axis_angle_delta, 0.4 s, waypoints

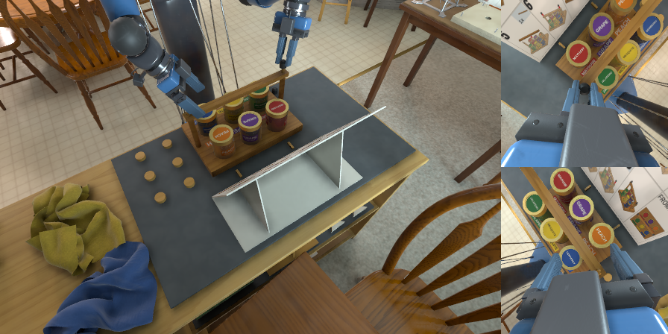R 416 -156 213, 22 45 -86, 90 -43 0, 94. L 417 130 221, 22 -37 -91, -86 -50 0, 21. Base. Camera 974 -312 723, -48 26 -84, 53 85 -4

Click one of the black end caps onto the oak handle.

right position: 0.6 -10.0 -0.8; rotation: -0.01 0.01 -1.00 28.9
left position: 0.0 0.1 0.0; gripper: 0.0
base: 0.0 0.0 0.0
